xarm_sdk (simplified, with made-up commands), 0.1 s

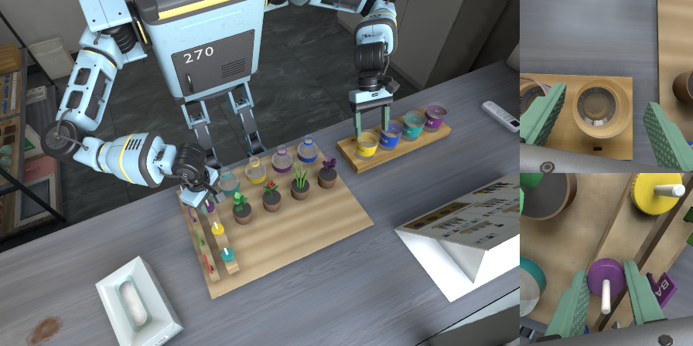R 473 -193 72, 0 1 -100, 63 -78 0, 33. L 485 337 142, 50 -10 -86, -19 -98 1, 74. Base. Camera 960 -186 841, -56 18 -81, 40 91 -7
right.set_servo_cartesian([472.8, -192.8, 71.9, -179.8, -0.5, 38.7])
right.set_gripper_position(255)
left.set_servo_cartesian([485.2, 336.9, 141.8, 179.5, -30.4, -10.5])
left.set_gripper_position(572)
base.move(0.0, 0.0, 0.0)

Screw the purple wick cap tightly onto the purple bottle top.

right.set_servo_cartesian([472.8, -192.8, 71.7, -179.8, -0.5, 38.7])
right.set_gripper_position(224)
left.set_servo_cartesian([485.3, 336.9, 159.8, 179.5, -30.4, -10.5])
base.move(0.1, 0.0, 0.0)
